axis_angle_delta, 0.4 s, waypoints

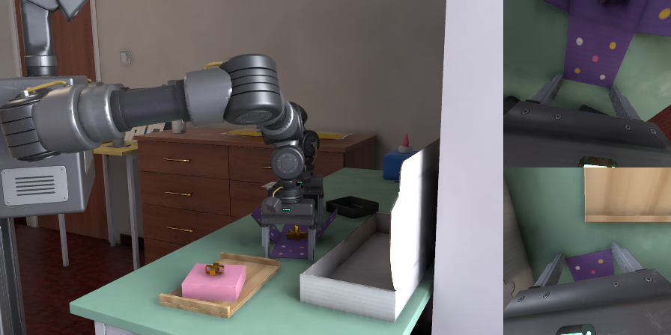R 552 -187 14, 0 0 -100, -91 43 0, 87. L 668 64 14, 0 0 -100, -91 42 0, 87. Base. Camera 231 -1219 413, 22 96 -19, 97 -23 -2

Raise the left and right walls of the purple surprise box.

right position: 0.1 0.4 2.2; rotation: 0.27 0.18 0.94 0.8; gripper: 8.7
left position: -0.3 -0.3 2.2; rotation: -0.29 0.30 0.91 0.7; gripper: 8.6
base: 0.0 0.0 0.0
